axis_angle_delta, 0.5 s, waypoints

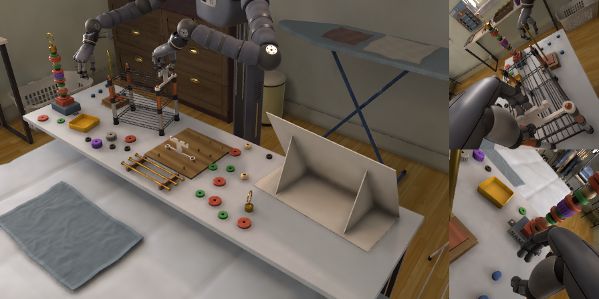R 607 -288 116, 0 1 -100, 85 53 0, 31, tips 15 24 124, 23 70 125, 6 69 125, -10 40 66, -21 39 60. L 434 165 262, 1 -5 -100, -56 82 -5, 20, tips 15 -29 125, 24 -65 126, 7 -64 125, -10 -40 63, -21 -39 57. Base. Camera 1143 1618 982, -47 -68 -57, -83 56 0

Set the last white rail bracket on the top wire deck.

right position: 0.0 0.0 0.0; rotation: -0.23 -0.34 0.91 0.5; gripper: 3.1; thumb: 0.0 0.0 0.0; index: 0.0 -0.1 0.0; middle: 0.0 0.0 0.0; ring: 0.0 0.0 0.0; little: 0.0 -0.1 0.0
left position: 0.7 0.8 4.2; gripper: 2.1; thumb: 0.0 0.0 0.0; index: 0.0 0.0 0.0; middle: 0.0 0.0 0.0; ring: 0.0 0.0 0.3; little: 0.0 0.0 0.2
base: 0.0 0.0 -0.1
